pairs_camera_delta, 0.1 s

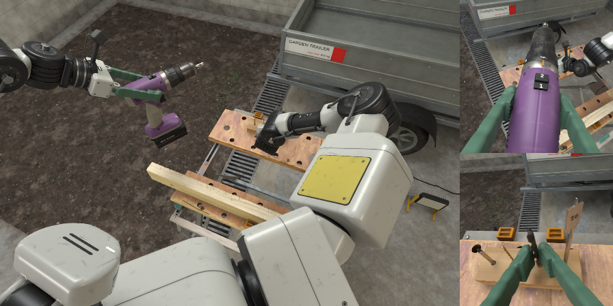R 177 -119 1115, 21 -33 92, 97 15 -17, 7. L -217 -177 737, 69 1 72, 52 69 -50, 55. Camera 948, -6 -55 -83

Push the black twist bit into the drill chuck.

R: position x=+0 y=+0 z=-2 rotation rx=+0.1 ry=-0.1 rz=+0.0 grip=-7 | L: position x=-1 y=-1 z=-5 rotation rx=+0.2 ry=+0.3 rz=-0.2 grip=-10
